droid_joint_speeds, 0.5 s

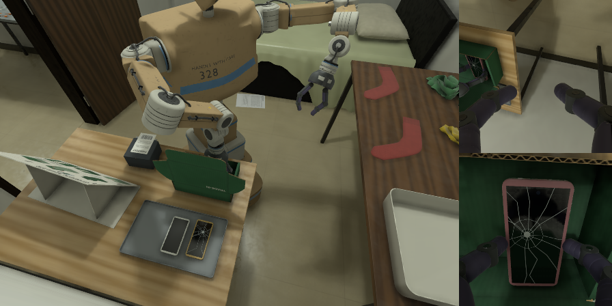R joints 99 14 -124 116 -65 -12 148, 329 -194 62, 11 -11 -99, 76 65 1, 58, tips 0 -38 146, 0 37 146. L joints 103 53 -86 116 -68 17 28, 391 194 263, 12 -49 -86, 68 68 -29, 40, tips 0 29 146, 0 -28 147. Torso joints 498. Base. Camera 788 -451 895, -50 35 -79, 58 82 0

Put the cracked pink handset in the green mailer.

[-0.22, -0.01, -0.05, -0.19, 0.07, -0.15, -0.14, 0.65, 0.000, 0.000, 0.000, 0.000, 0.000, 0.000, 0.00, 0.00, -0.01, 0.00, 0.00, 0.00, 0.00, 0.68, 0.000, 0.000, 0.000, 0.000, 0.000, 0.000, 0.000, 0.000, 0.000, 0.000]
